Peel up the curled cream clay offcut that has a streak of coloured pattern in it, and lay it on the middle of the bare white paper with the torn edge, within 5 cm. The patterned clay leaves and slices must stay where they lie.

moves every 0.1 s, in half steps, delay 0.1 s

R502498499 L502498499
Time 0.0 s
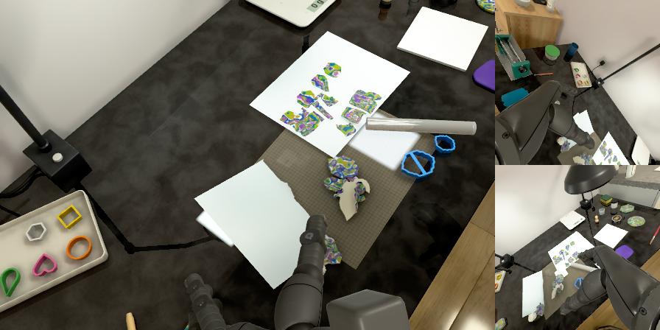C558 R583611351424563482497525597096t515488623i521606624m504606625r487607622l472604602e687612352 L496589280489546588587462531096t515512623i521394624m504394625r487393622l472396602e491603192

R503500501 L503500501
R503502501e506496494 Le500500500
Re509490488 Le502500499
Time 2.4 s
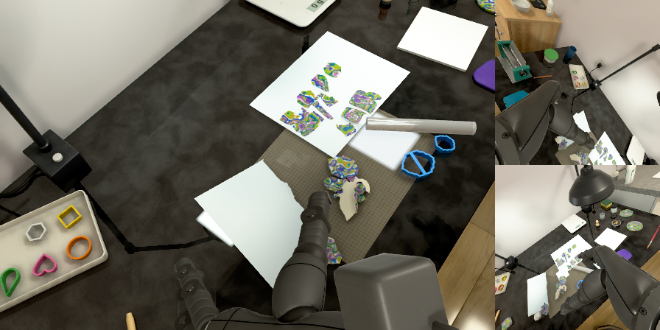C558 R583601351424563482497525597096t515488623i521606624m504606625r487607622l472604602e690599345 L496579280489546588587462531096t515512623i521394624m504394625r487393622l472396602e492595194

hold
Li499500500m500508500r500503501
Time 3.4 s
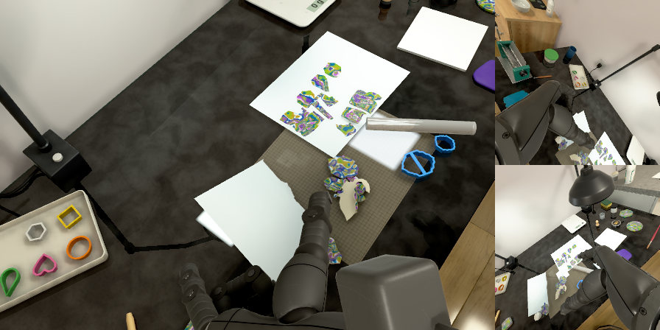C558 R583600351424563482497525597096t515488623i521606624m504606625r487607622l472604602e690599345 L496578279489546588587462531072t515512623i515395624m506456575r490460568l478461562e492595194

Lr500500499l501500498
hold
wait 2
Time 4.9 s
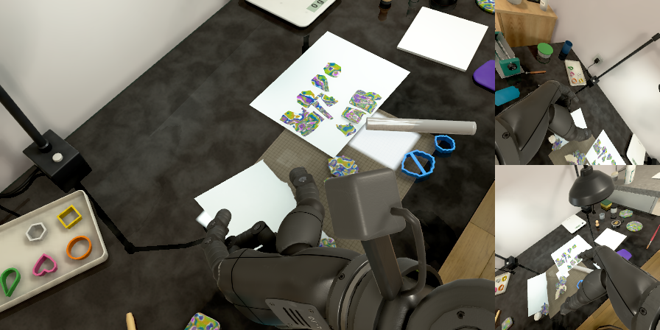C558 R583600351424563482498525597096t515488623i521606624m504606625r487607622l472604602e690599345 L497588294490547588589464529040t515493625i515421626m506456574r490460566l479461560e490598203

L530574581489520513500t500491500i500505500
L535578574490524515500t500491500i500506500
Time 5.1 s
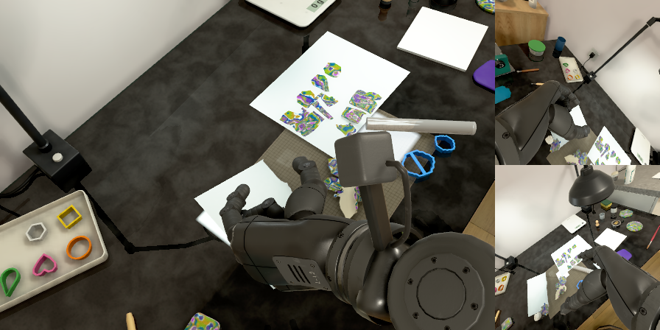C558 R583601351424563482498525597096t515488623i521606624m504606625r487607622l472604602e690599345 L501598305495550586593470523029t515486625i515428626m506456574r490460566l479461560e490606214

L539580568490524515500t500491500i500505500
L543582563488526516500t500497500i500502500
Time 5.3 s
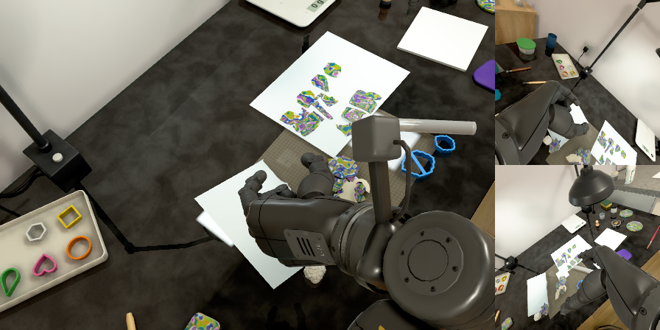C558 R583601351424563482498525597096t515488623i521606624m504606625r487607622l472604602e690599345 L504606313500553585596476516022t515481625i515431626m506456574r490460566l479461560e492611218

L547584561486526517500t500492498i501510498m500500499r500500499l500499499
L548586556486526517500t500498500i500501500m500500501r500500499
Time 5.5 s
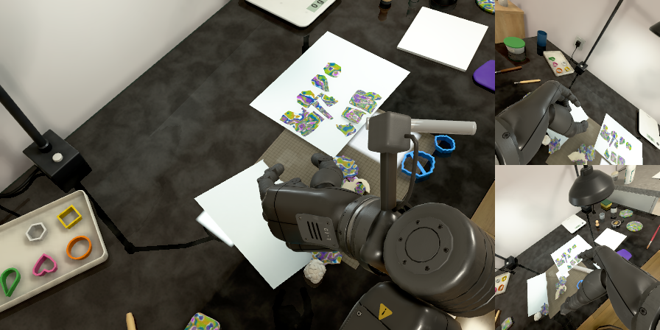C558 R583601351424563482498525597096t515488623i521606624m504606625r487607622l472604602e690599345 L509615319504558582598482507018t515478625i516433625m506456574r490460566l479461560e494616222

L551586552488526516500t500496499i500503499m500500501
L552586547490526515500t501489498i501509498m500500498r500500498l500500499
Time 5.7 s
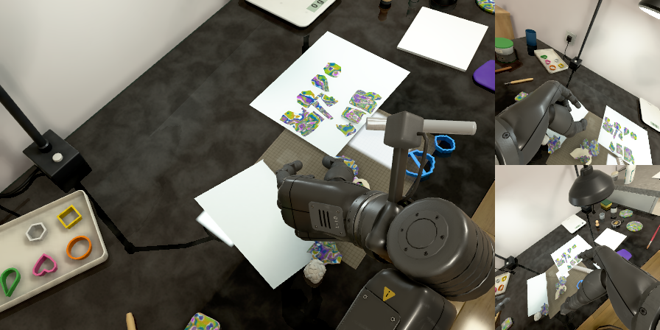C558 R583601351424563482498525597096t515488623i521606624m504606625r487607622l472604602e690599345 L513622323507561579599487501015t515476624i516435625m506456574r490460565l479461559e495619224

L553590544490524515500t499500500i500499500m500500499r500500501l500500501
L553590540490522515500t500495499i500503499m500500499r499500500l500501500e526538527
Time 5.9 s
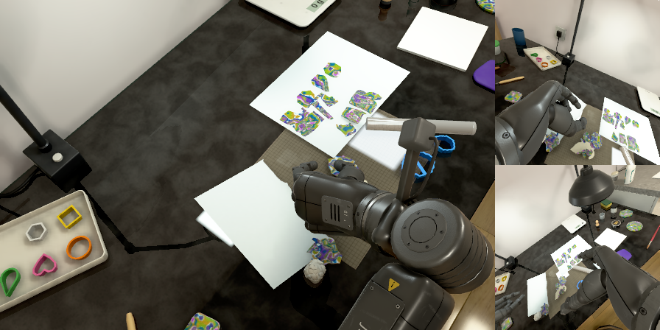C558 R583601351424563482498525597096t515488623i521606624m504606625r487607622l472604602e690599345 L519632328511564576599492492007t516470623i516440624m506456573r490460565l479461559e497623227

L554590537489520513500t499504501i498493501m500500502r500500501l500500501e526536527
L551584532492516511500i499495501m500500501e528534523
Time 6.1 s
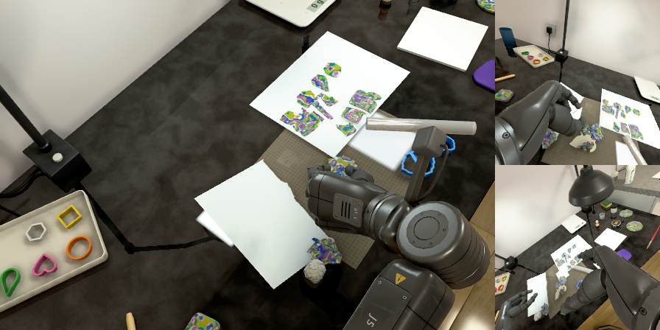C558 R583601351424563482498525597096t515488623i521606624m504606625r487607622l472604602e690599345 L524642332513568572599497485008t515471623i516438624m506456573r490460565l479461559e500627229

L546580525497510506500e530536518
L540574519497506504500e528534514
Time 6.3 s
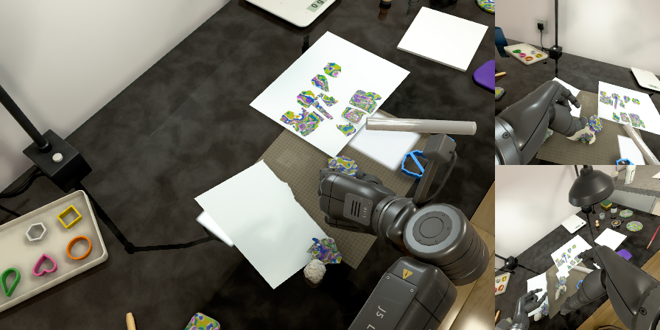C558 R583600351424563482497525597096t515488623i521606624m504606625r487607622l472604602e690599345 L530651336515570570598500480013t515473624i515434625m506456574r490460566l479461560e503631232

L533566514e527532513
L525554509e524526507
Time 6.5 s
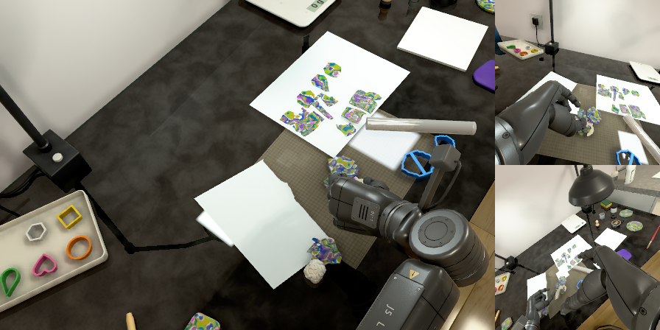C558 R583601351424563482497525597096t515488623i521606624m504606625r487607622l472604602e690599345 L533658338515571569598500478014t515474624i515433625m506456574r490460566l479461560e506635234

L521546505e520522503
L514534501
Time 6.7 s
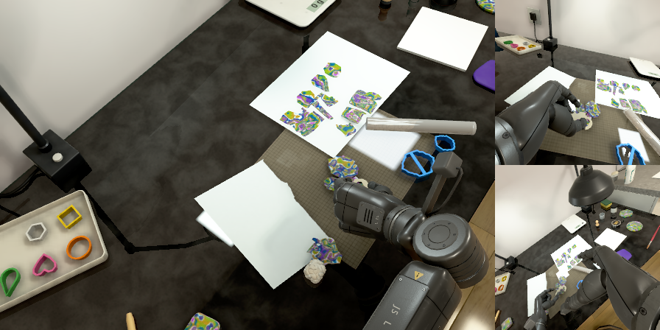C558 R583601351424563482497525597096t515488623i521606624m504606625r487607622l472604602e690599345 L536664339515571569598500478014t515474624i515433625m506456574r490460566l479461560e509638235

L510526501
L504512500
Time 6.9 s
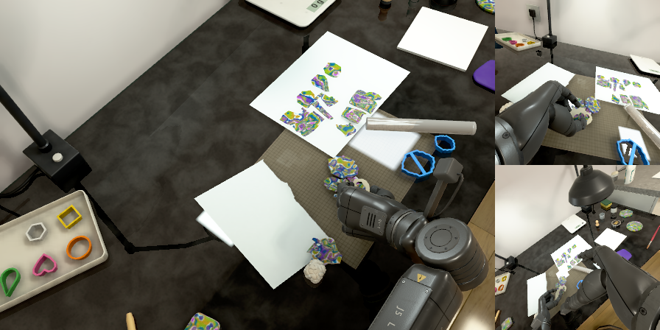C558 R583601351424563482497525597096t515488623i521606624m504606625r487607622l472604602e690599345 L537668339515571569598500478014t515474624i515433625m506456574r490460566l479461560e511640235

hold
hold
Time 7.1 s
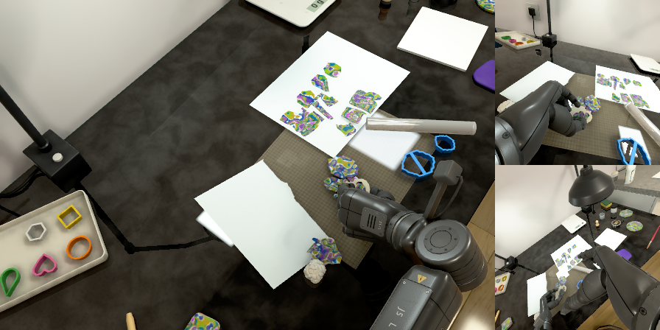C558 R583601351424563482497525597096t515488623i521606624m504606625r487607622l472604602e690599345 L538669339515571569598500478014t515474624i515433625m506456574r490460566l479461560e512640235

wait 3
L499494498
hold
hold
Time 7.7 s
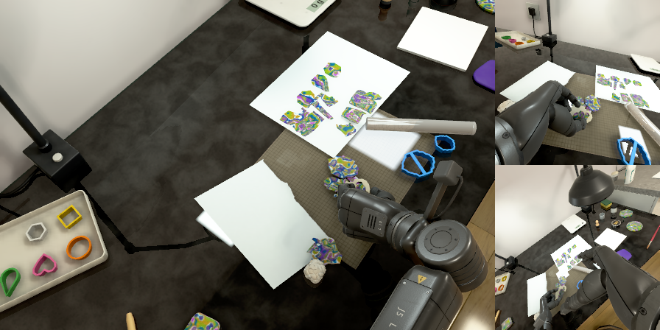C558 R583601351424563482497525597096t515488623i521606624m504606625r487607622l472604602e690599345 L538669339515571569598500478014t515474624i515433625m506456574r490460566l479461560e511640235

hold
L502500499
L502504499
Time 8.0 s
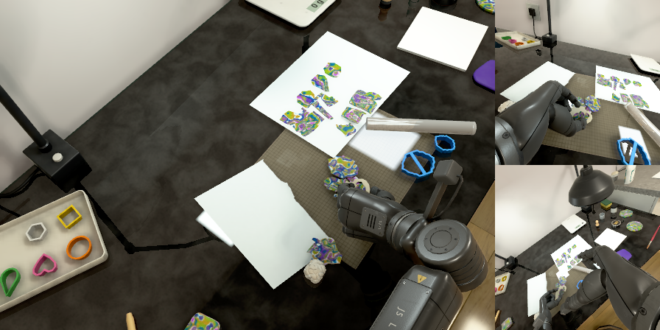C558 R583601351424563482497525597096t515488623i521606624m504606625r487607622l472604602e690599345 L537669339515571569598500478014t515474624i515433625m506456574r490460566l479461560e511640235

L499508498
L497510499
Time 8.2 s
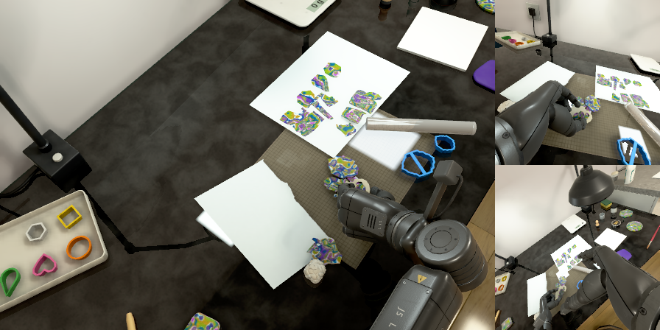C558 R583601351424563482497525597096t515488623i521606624m504606625r487607622l472604602e690599345 L538669339515571569598500478014t515474624i515433625m506456574r490460566l479461560e512640235

L497510499
L500510500
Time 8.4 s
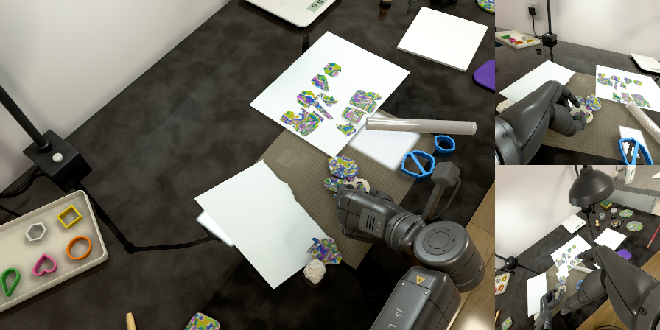C558 R583601351424563482497525597096t515488623i521606624m504606625r487607622l472604602e690599345 L537670339515571569598500478014t515474624i515433625m506456574r490460566l479461560e512641235

L502510499
L502510499
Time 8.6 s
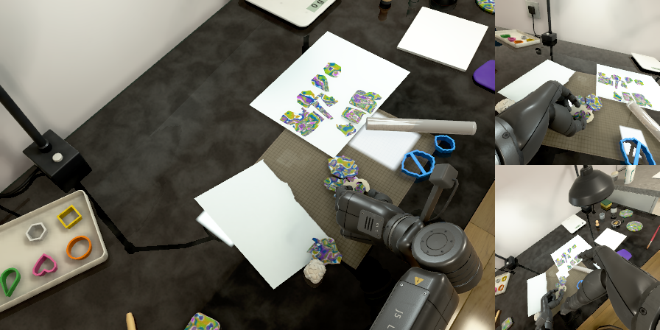C558 R583601351424563482497525597096t515488623i521606624m504606625r487607622l472604602e690599345 L537671339515571569598500478014t515474624i515433625m506456574r490460566l479461560e512641234

L499508498
L499504498
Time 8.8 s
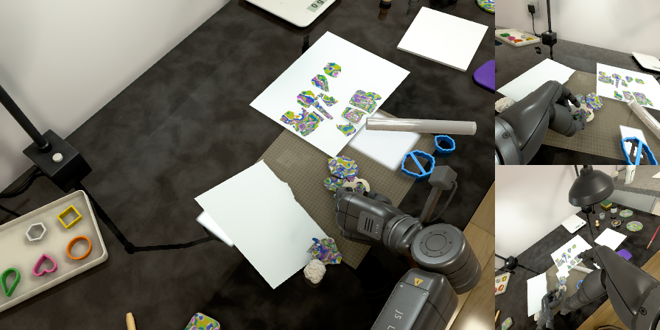C558 R583601351424563482497525597096t515488623i521606624m504606625r487607622l472604602e690599345 L537673339515571569598500478014t515474624i515433625m506456574r490460566l479461560e512641234

L501504497
L502504499
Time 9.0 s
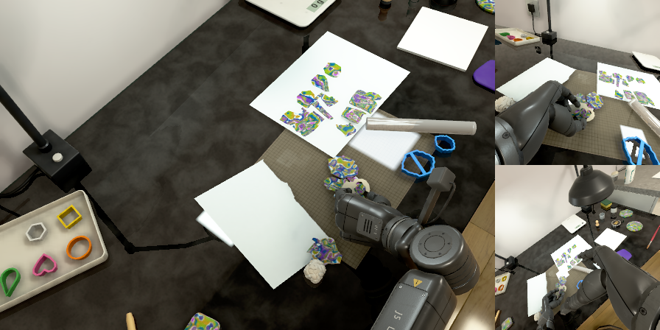C558 R583601351424563482497525597096t515488623i521606624m504606625r487607622l472604602e690599345 L537674339515571569598500478014t515474624i515433625m506456574r490460566l479461560e513642234

L502506499
L500506500
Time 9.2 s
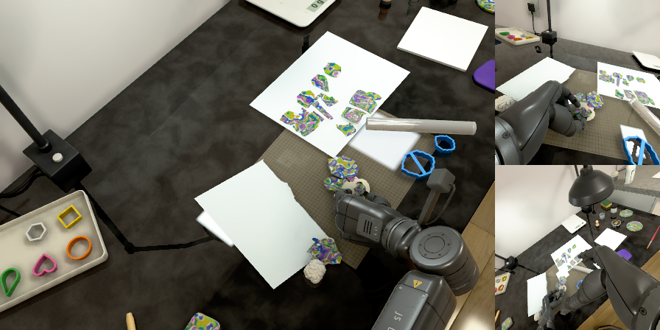C558 R583601351424563482497525597096t515488623i521606624m504606625r487607622l472604602e690599345 L537674339515571569598500478014t515474624i515433625m506456574r490460566l479461560e513642234

L499508498
L501498497
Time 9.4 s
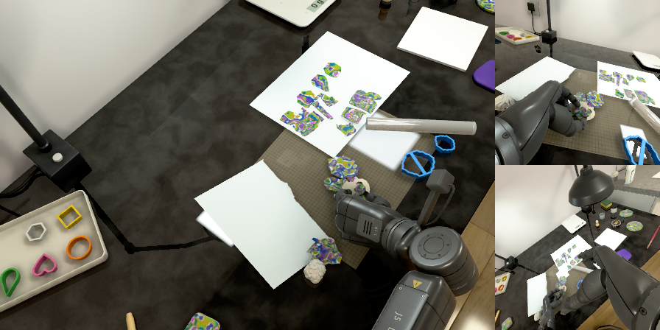C558 R583601351424563482497525597096t515488623i521606624m504606625r487607622l472604602e690599345 L537675340515571569598500478014t515474624i515433625m506456574r490460566l479461560e513642234

hold
Li499499500
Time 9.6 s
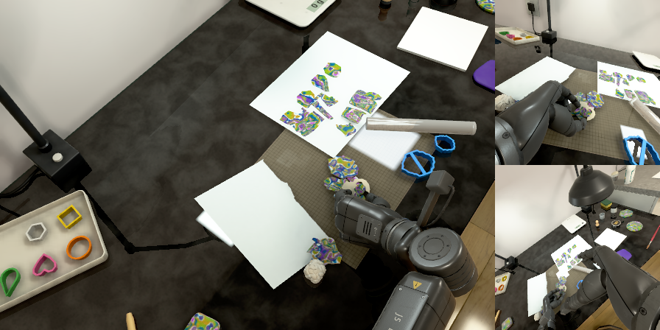C558 R583600351424563482497525597096t515488623i521606624m504606625r487607622l472604602e690599345 L537675339515571569598500478014t515474624i516433625m506456574r490460566l479461560e513642234

hold
hold
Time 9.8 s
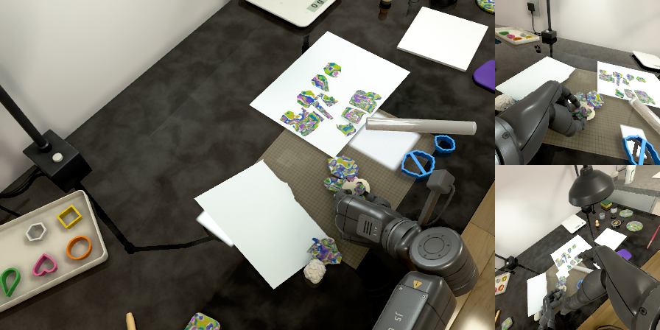C558 R583601351424563482497525597096t515488623i521606624m504606625r487607622l472604602e690599345 L537675339515571569598500478014t515474624i515433625m506456574r490460566l479461560e513642234

Li499499500
hold
L499498498
L499496498t500499500i499501500
Lt500495500i500504500
Li500504500
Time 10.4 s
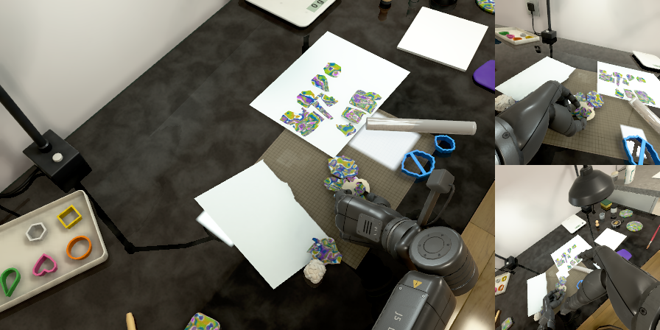C558 R583601351424563482497525597096t515488623i521606624m504606625r487607622l472604602e690599345 L537675339515571569598500478012t515473624i515434625m506456574r490460566l479461560e513642234

Lt500496500i501505500
Lt500496500i501505500
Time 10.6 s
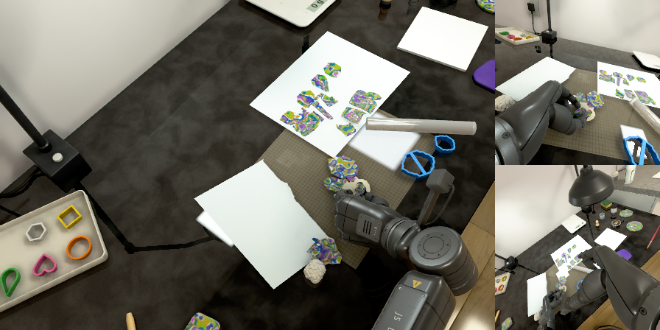C558 R583601351424563482497525597096t515488623i521606624m504606625r487607622l472604602e690599345 L537675339515571569598500478008t515469624i515437625m506456574r490460566l479461560e513642234

Li501505500
Lt500496500i500505500
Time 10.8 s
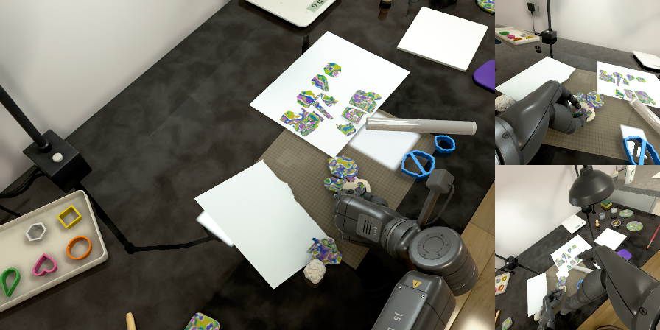C558 R583601351424563482497525597096t515488623i521606624m504606625r487607622l472604602e690599345 L537675339515571569598500478004t515467624i516440626m506456574r490460566l479461560e513642234

Lt500496500i500505500
Lt500496500i500505500
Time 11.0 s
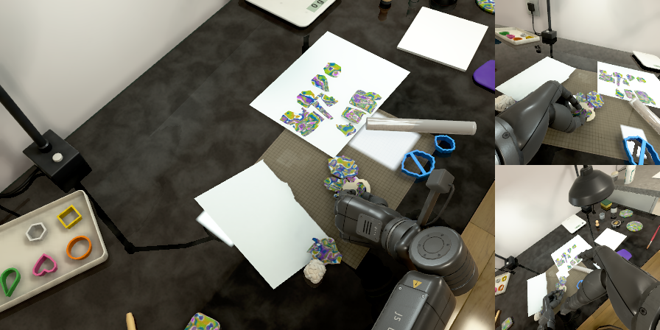C558 R583601351424563482497525597096t515488623i521606624m504606625r487607622l472604602e690599345 L537675339515571569598500478001t515466624i516442626m506456574r490460566l479461560e513642234

Lt500496500i501506500
Lt500496500i501506499
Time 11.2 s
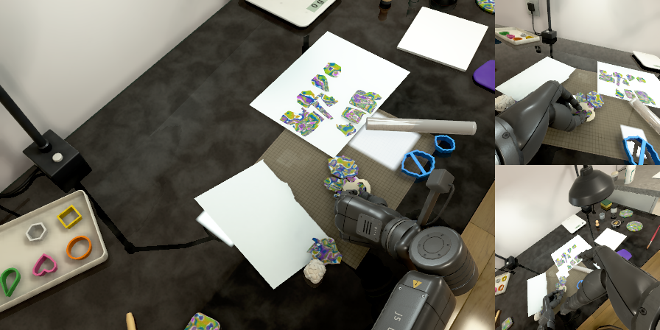C558 R583601351424563482497525597096t515488623i521606624m504606625r487607622l472604602e690599345 L537675339515571569598500478000t515463624i516445626m506456574r490460566l479461560e513642234

Lt500496500i501506499
Lt500495500i501506498
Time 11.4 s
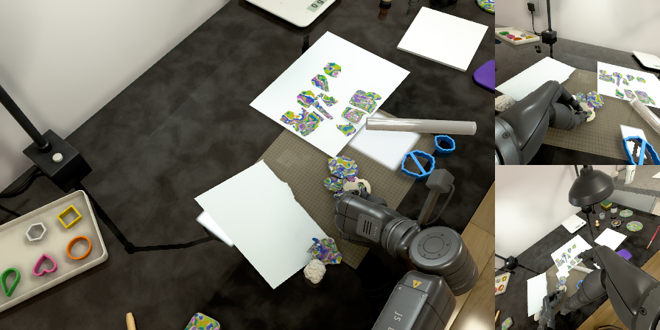C558 R583601351424563482497525597096t515488623i521606624m504606625r487607622l472604602e690599345 L537675339515571569598500478000t515462625i516447626m506456574r490460566l479461560e513642234

Lt500494500
Li501504499
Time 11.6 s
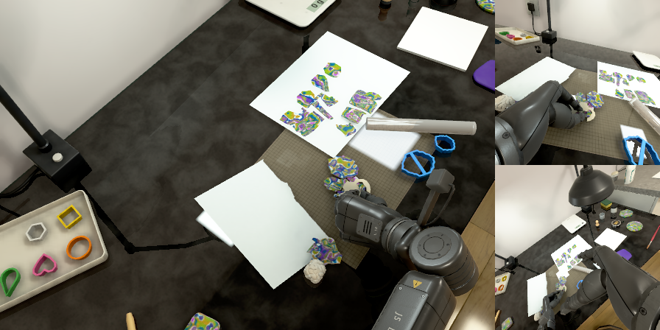C558 R583601351424563482497525597096t515488623i521606624m504606625r487607622l472604602e690599345 L537675339515571569598500478000t515461625i516447626m506456574r490460566l479461560e513642234

Lt500495498i501506498m500500499r500500499l500500499
Lt500495498m500500498r500500498l500500498
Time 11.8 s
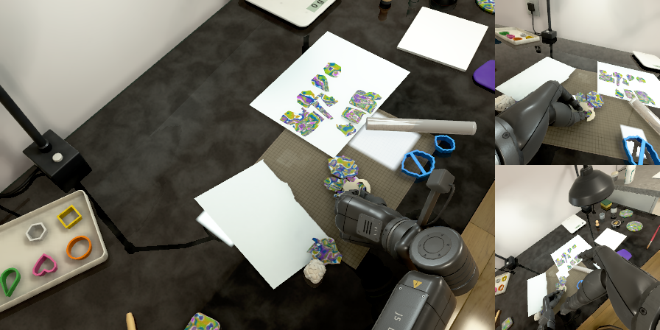C558 R583601351424563482497525597096t515488623i521606624m504606625r487607622l472604602e690599345 L537675339515571569598500478000t515460626i517446626m506456574r490460566l479461560e513642234

Lm500500497
Lr500499498l501500498
hold
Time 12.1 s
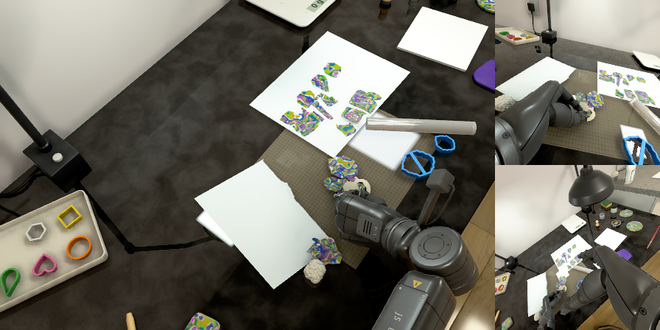C558 R583601351424563482497525597096t515488623i521606624m504606625r487607622l472604602e690599345 L537675339515571569598500478000t515461625i517447626m506456572r490460564l478461558e513642234

Lm500500499
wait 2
L501494497
L501490497
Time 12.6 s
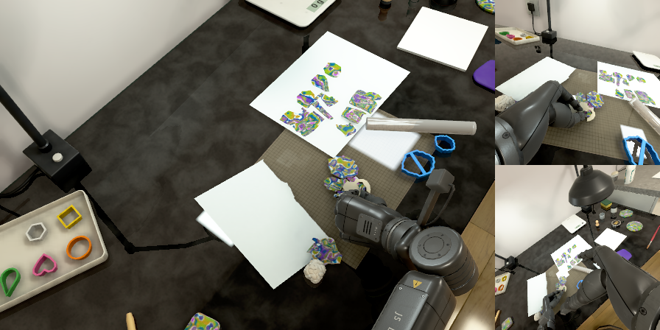C558 R583601351424563482497525597096t515488623i521606624m504606625r487607622l472604602e690599345 L537675339515571569598500478000t515461625i517447626m506456570r490459563l479461557e513642234

L500482500
L500476500
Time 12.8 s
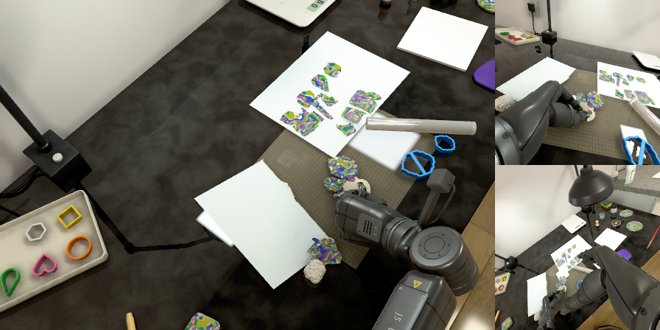C558 R583601351424563482497525597096t515488623i521606624m504606625r487607622l472604602e690599345 L537674339515571569598500478000t515461625i517447626m506456570r490459563l479461557e513642234

L499470498
L496466497
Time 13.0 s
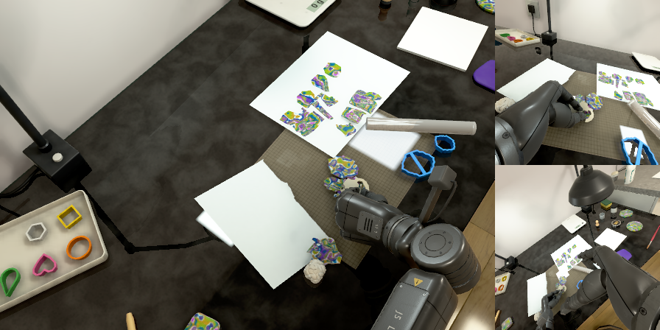C558 R583601351424563482497525597096t515488623i521606624m504606625r487607622l472604602e690599345 L537671339515571569598500478000t515461625i517447626m506456570r490459563l479461557e512641234

L494464497
L492466498
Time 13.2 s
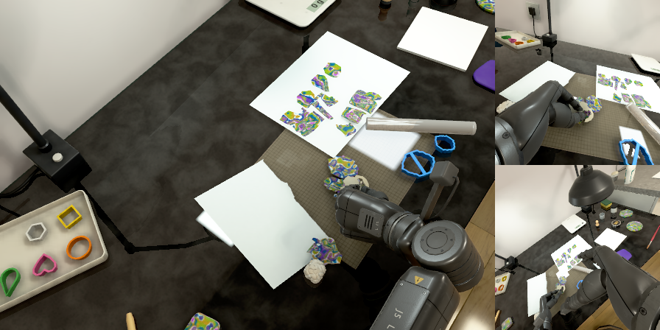C558 R583601351424563482497525597096t515488623i521606624m504606625r487607622l472604602e690599345 L536668339515571569598500478000t515461625i517447626m506456570r490459563l479461557e511640234

L489474497
L489480497e486486499
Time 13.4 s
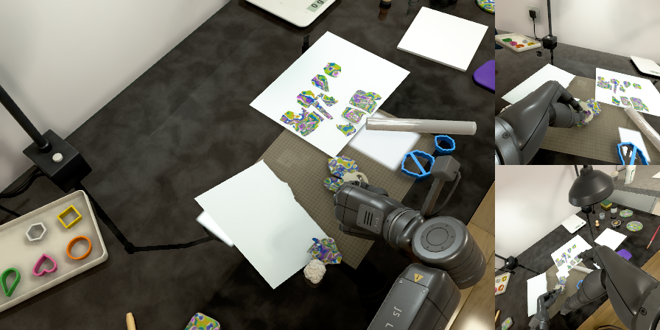C558 R583601351424563482497525597096t515488623i521606624m504606625r487607622l472604602e690599345 L535665339515571569598500478000t515461625i517447626m506456570r490459563l479461557e510639234

L494488497
hold
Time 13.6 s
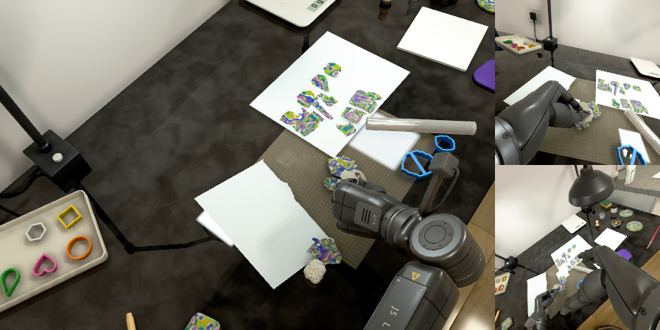C558 R583601351424563482497525597096t515488623i521606624m504606625r487607622l472604602e690599345 L534663339515571569598500478000t515461625i517447626m506456570r490459563l479461557e510639234

hold
hold
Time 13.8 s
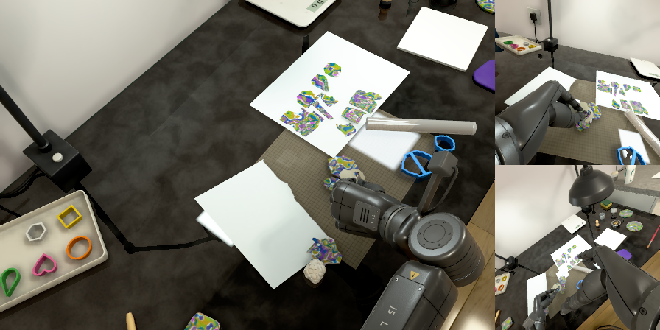C558 R583601351424563482497525597096t515488623i521606624m504606625r487607622l472604602e690599345 L534663339515571569598500478000t515461625i517447626m506456570r490459563l479461557e509638234

L486496494
L466492491502496499500
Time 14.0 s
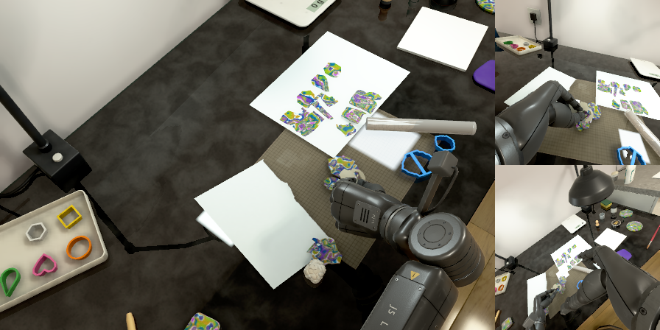C558 R583601351424563482497525597096t515488623i521606624m504606625r487607622l472604602e690599345 L534663339515571569598500478000t515461625i517447626m506456570r490459563l479461557e509638234

L441490487502492499500
L423490483500488500500e472474470
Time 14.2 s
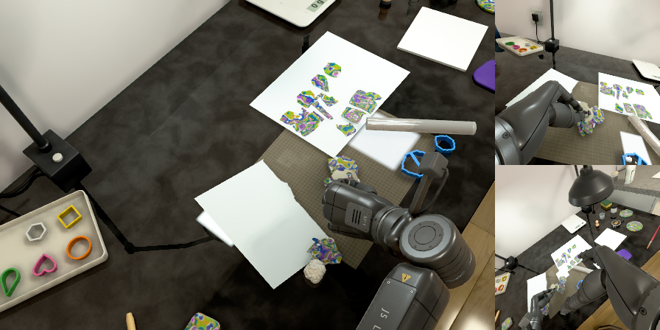C558 R583601351424563482497525597096t515488623i521606624m504606625r487607622l472604602e690599345 L530662338514570569598500480000t515461625i517447626m506456570r490459563l479461557e508637232

L408494481500486500500e471470468
L403500480500484500500e475472466
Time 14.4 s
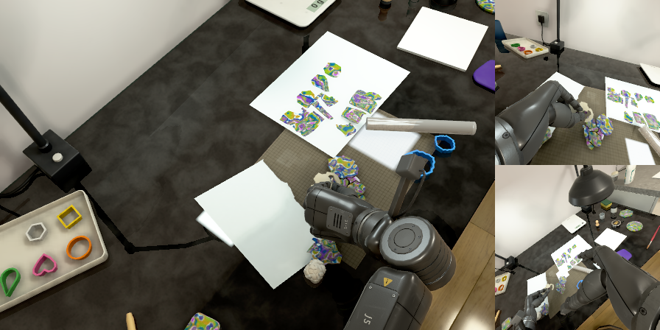C558 R583601351424563482497525597096t515488623i521606624m504606625r487607622l472604602e690599345 L521661336511571570599500484000t515461625i517447626m506456570r490459563l479461557e505635229

L410512480500486500500e483480468
L420520482501488502500e489486472
